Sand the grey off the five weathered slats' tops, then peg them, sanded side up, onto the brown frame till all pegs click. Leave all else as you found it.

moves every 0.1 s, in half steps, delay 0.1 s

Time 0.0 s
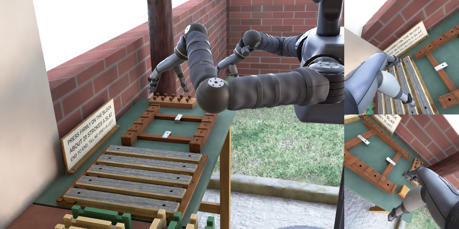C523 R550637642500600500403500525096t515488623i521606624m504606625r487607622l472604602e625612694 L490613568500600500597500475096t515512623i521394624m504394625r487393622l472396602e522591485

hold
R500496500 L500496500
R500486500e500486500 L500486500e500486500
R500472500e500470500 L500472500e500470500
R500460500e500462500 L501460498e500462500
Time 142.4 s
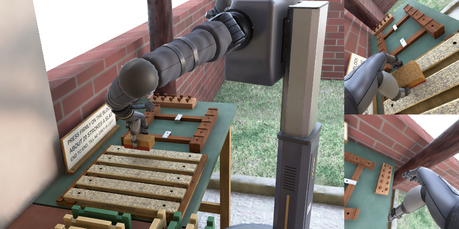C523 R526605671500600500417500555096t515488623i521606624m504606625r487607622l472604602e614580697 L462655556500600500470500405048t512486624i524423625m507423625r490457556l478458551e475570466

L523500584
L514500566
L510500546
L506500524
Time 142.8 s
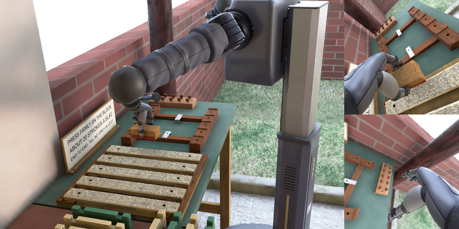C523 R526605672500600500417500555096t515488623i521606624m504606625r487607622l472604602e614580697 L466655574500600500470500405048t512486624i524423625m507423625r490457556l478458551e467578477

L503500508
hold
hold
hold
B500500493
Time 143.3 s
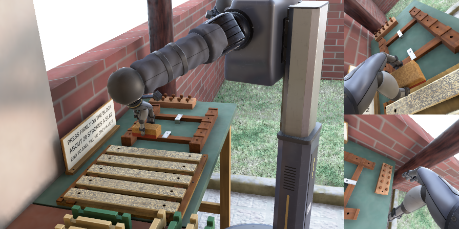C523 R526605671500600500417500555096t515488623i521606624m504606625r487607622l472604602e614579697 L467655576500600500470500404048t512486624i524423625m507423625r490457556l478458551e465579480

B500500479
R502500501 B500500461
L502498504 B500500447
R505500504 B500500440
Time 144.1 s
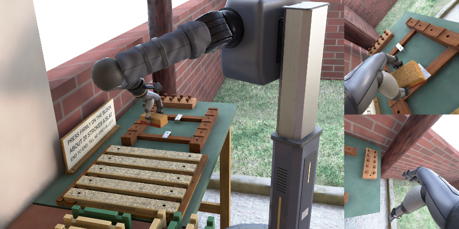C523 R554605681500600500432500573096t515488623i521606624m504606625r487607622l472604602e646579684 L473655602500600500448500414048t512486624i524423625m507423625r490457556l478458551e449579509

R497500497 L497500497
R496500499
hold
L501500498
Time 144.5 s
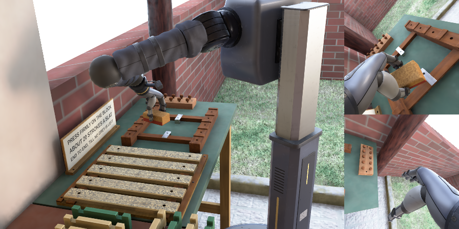C523 R559605681500600500435500576096t515488623i521606624m504606625r487607622l472604602e651579681 L475655606500600500445500417048t512486624i524423625m507423625r490457556l478458551e447579514

hold
hold
hold
hold
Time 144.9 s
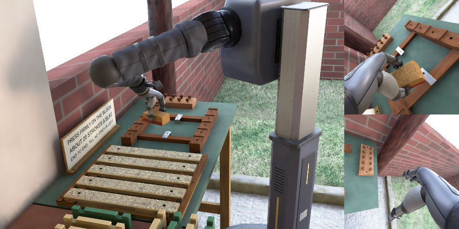C523 R559605681500600500435500576096t515488623i521606624m504606625r487607622l472604602e650579681 L475655606500600500445500416048t512486624i524423625m507423625r490457556l478458551e447579514

hold
Le496490505
Le492480509
Le491476511
Le492478512
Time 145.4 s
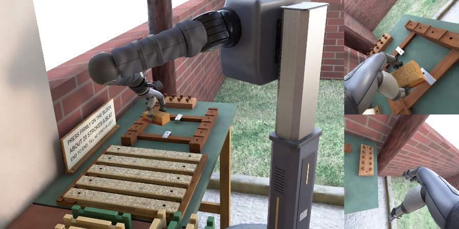C523 R559605681500600500435500576096t515488623i521606624m504606625r487607622l472604602e650579681 L475655606500600500445500416048t512486624i524423625m507423625r490457556l478458551e446577515

L505502504
L511506512e494498519
L520510520
L526508528500498500500
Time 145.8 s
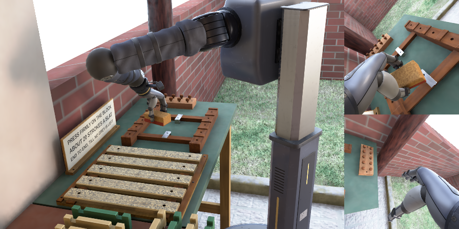C523 R559605681500600500435500576096t515488623i521606624m504606625r487607622l472604602e650579681 L476656608500600500445500416048t512486624i524423625m507423625r490457556l478458551e445575518

L530506532500492500500
L535502536500482500500
L538500539500476500500
L541500541500474500500
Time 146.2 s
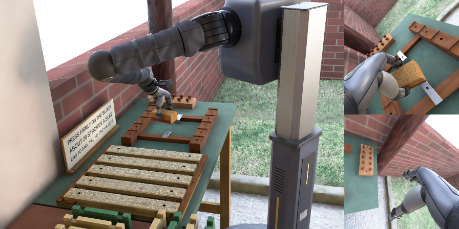C523 R559605681500600500435500576096t515488623i521606624m504606625r487607622l472604602e650579681 L483657615500600500453500412048t512486624i524423625m507423625r490457556l478458551e444578525

L540500543500472500500
L540500543502470501500
L541498541502468501500
L540498543500466500500
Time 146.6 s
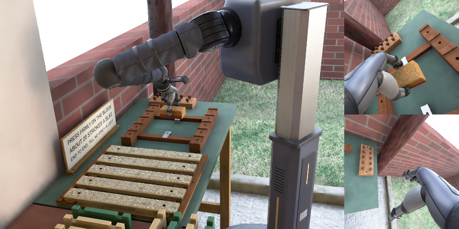C523 R559605681500600500435500576096t515488623i521606624m504606625r487607622l472604602e650579681 L492657624500600500473500404048t512486624i524423625m507423625r490457556l478458551e445587534

L540498543501464498500
L540500543502464501500e525548556
L541500541502466501500
L543500543500466500500
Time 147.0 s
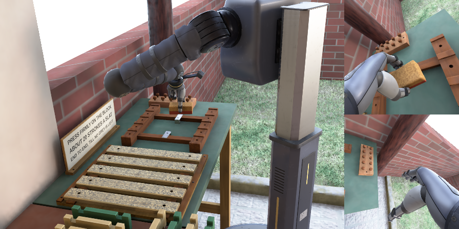C523 R559605681500600500435500576096t515488623i521606624m504606625r487607622l472604602e650579681 L501657634500600500500500400048t512486624i524423625m507423625r490457556l478458551e450598545

L540500543500464500500
L540500543500464500500
L541500541500464500500
L541500541500464500500e554532569
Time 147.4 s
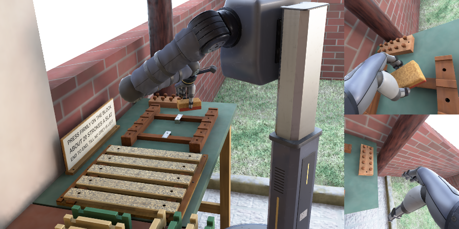C523 R559605681500600500435500576096t515488623i521606624m504606625r487607622l472604602e650579681 L510657644500600500527500404048t512486624i524423625m507423625r490457556l478458551e459609559

L540498543502464501500e557526568
L540500543502464501500e560520568
L541500541500466500500e560512568
L541500541499468502500e562508565
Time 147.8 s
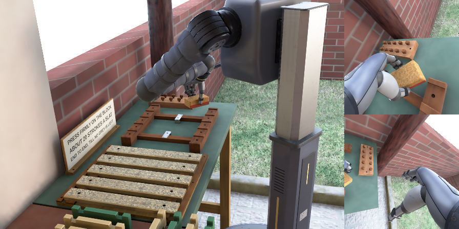C523 R559605681500600500435500576096t515488623i521606624m504606625r487607622l472604602e650579681 L519657653500600500553500415048t512486624i524423625m507423625r490457556l478458551e472615574

L540500543499468502500e568508559
L541500541500468500500e569504555
L541500541500468500500e559488560
L541502541500470500500e552472565
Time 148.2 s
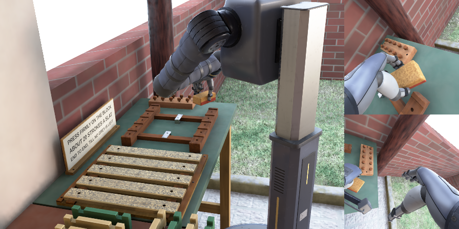C523 R559605681500600500435500576096t515488623i521606624m504606625r487607622l472604602e650579681 L528658662500600499573500431048t512486624i524423625m507423625r490457556l478458551e487616587

L537510540502472501500e552472556
L531522535502474501500
L521532524500480500500
L514538512501486498500
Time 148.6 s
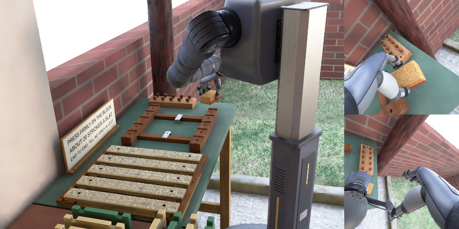C523 R559605681500600500435500576096t515488623i521606624m504606625r487607622l472604602e650580681 L536661671499600500585500448048t512486624i524423625m507423625r490457556l478458551e499612599

L505538504
L500532500500498500500
L500526500e506502500
L500520500e500496503
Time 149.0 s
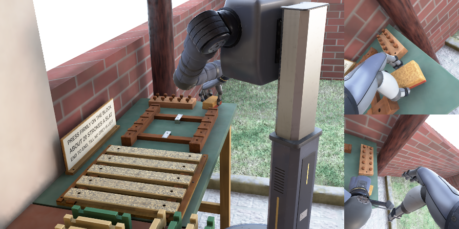C523 R559605681500600500435500576096t515488623i521606624m504606625r487607622l472604602e650580681 L537669672500600500588500452048t512486624i524423625m507423625r490457556l478458551e505614599

L500514500e496494505
L500510500e496492505
L498508499t503474495i499512498m499513497e497494503
L501506498t500498500i500501500m500501500e499498502
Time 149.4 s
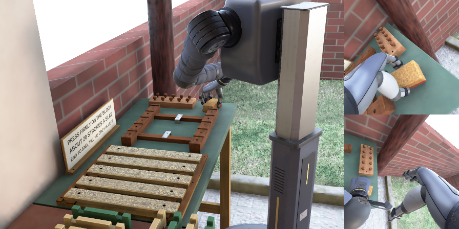C523 R559605681500600500435500576096t515488623i521606624m504606625r487607622l472604602e650580681 L537672672500600500588500452048t512486624i524423625m507423625r490457556l478458551e505613600

L501506498t500501500i500499500m500499500
Lt500502500i500497500m500498500
Lt500503500i500497500m500497500
Lt501507500i500493500m500493500r500501502l500501501
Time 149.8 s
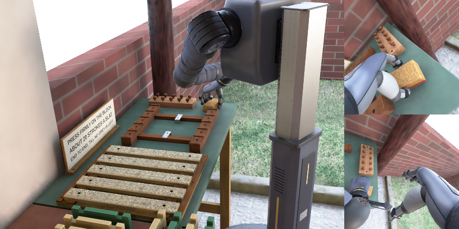C523 R559605681500600500435500576096t515488623i521606624m504606625r487607622l472604602e650580681 L537673672500600500588500452053t512489624i524421625m507420625r490457556l478458551e505613601

Lt502508500i500492500m499491500r500502504l500502504
Lt502504500i500495500m499495500r500504505l501503504
L501492498t502500500m499499500r500502506l501501505
L501480498t501498500r500500504
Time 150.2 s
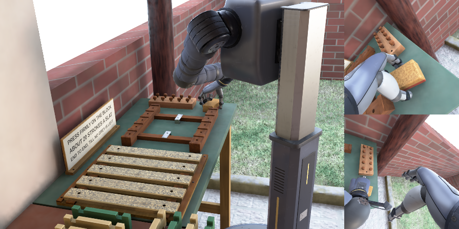C523 R559605681500600500435500576096t515488623i521606624m504606625r487607622l472604602e650580681 L537673672500600500588500452067t514495624i524413625m507412625r490460560l478461555e505613601

L500468500r500499503l500500503
L500460500r500500502l500501502
L500450500t501499500r500500502l500500502
L500444500r500500502
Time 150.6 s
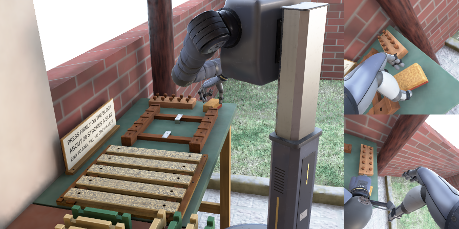C523 R559605681500600500435500576096t515488623i521606624m504606625r487607622l472604602e650580681 L538665672500600500588500452065t514494624i524413625m506413625r490460564l478461558e504611601

L500452500
L500464500e491484508
L500478500
hold
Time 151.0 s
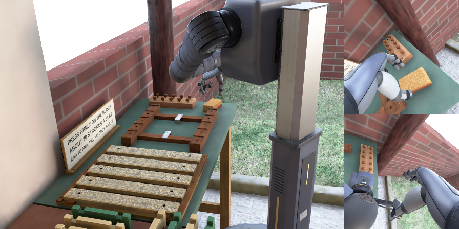C523 R559605681500600500435500576096t515488623i521606624m504606625r487607622l472604602e650580681 L538655672500600500588500452065t515493624i524413625m506413625r490459566l478460559e502608603

L501500498
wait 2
B500500508
B500500523
L497500497 B500500541
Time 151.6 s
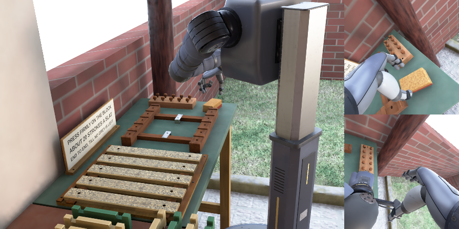C523 R558605681500600500435500576096t515488623i521606624m504606625r487607622l472604602e650579682 L537655671500600500588500453065t515493624i524413625m506413625r490459566l478460559e501608603

R494500498 L494500498 B500500554
B500500560
B500500559
B500500552
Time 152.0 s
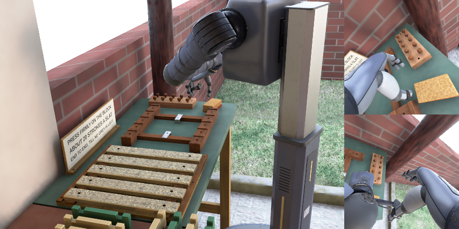C523 R540605677500600500424500565096t515488623i521606624m504606625r487607622l472604602e630580691 L520655664500600500594500467065t515493624i524413625m506413625r490459566l478460559e496608591

B500500538
B500500521
hold
R503500503 L503500503
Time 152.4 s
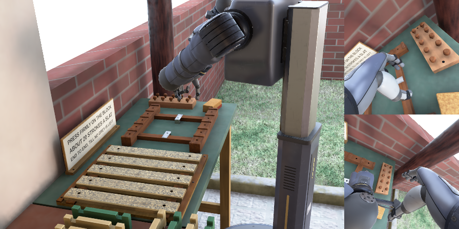C523 R526605671500600500417500555096t515488623i521606624m504606625r487607622l472604602e614580697 L508655656500600500598500478065t515493624i524413625m506413625r490459566l478460559e493608581

hold
hold
hold
hold
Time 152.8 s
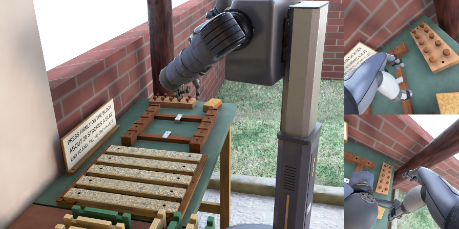C523 R527605672500600500417500555096t515488623i521606624m504606625r487607622l472604602e615580697 L509655657500600500598500478065t515493624i524413625m506413625r490459566l478460559e493608581

L495504485t500496500i499502500m500501500
L488508468t500491500i499504500m500504500r500500499l501500499
L483508453500504500500t500496500i500502500m500501500r500501500l500501500
L478504443500510500500t500501500m500501500
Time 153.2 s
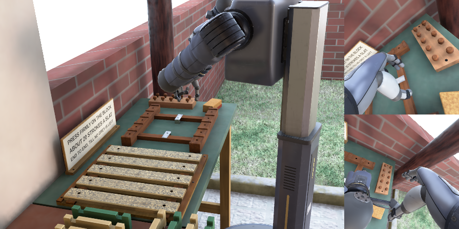C523 R527605672500600500417500555096t515488623i521606624m504606625r487607622l472604602e615580697 L508656653500600500598500478060t515490624i523415625m506414625r490459566l479460559e491609578

L476502439500518500500i500499500r500500501
L477502438500524500500e442498436
L477502438500528500500e439490433
L475500438498530499500
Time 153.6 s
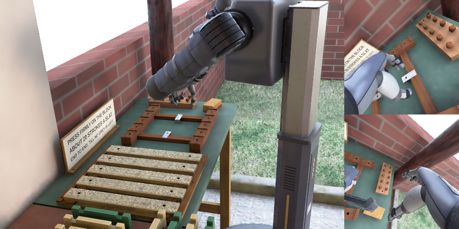C523 R526605672500600500417500555096t515488623i521606624m504606625r487607622l472604602e615580697 L503657640500600500594500466060t515490624i524416625m506415625r490460566l478461559e480611565

L475500438498532499500
L476502436500532500500
L477502438500534500500
L477502438500536500500e456466416
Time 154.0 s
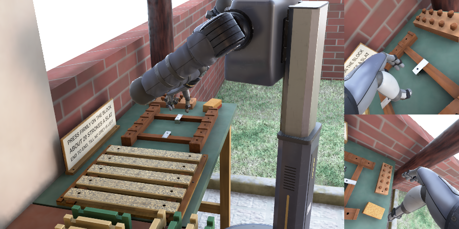C523 R526605672500600500417500555096t515488623i521606624m504606625r487607622l472604602e615580697 L497657626500600500583500444060t515490624i523415625m506415625r490460566l478461559e468608548

L476500439500536500500e459460413
L475500438498536499500e466460409
L476502436498538499500e474458405
L477502438500538500500e480452408
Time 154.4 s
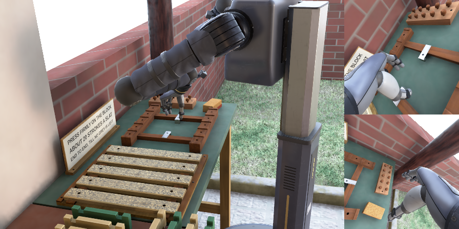C523 R526605672500600500417500555096t515488623i521606624m504606625r487607622l472604602e615580697 L492657612500600500564500423060t515491624i523415625m506415625r490460566l478461559e459600529

L477502438500538500500
L477502438500538500500
L476500436501536498500
L476500436500536497500
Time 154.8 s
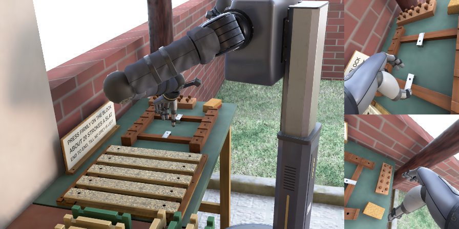C523 R526605672500600500417500555096t515488623i521606624m504606625r487607622l472604602e615580697 L487658598499600500539500408060t515491624i523415625m506415625r490460566l478461559e456589508

L476502439498536499500
L476502439500536500500
L476502439500536500500e511440448
L477502438498534499500
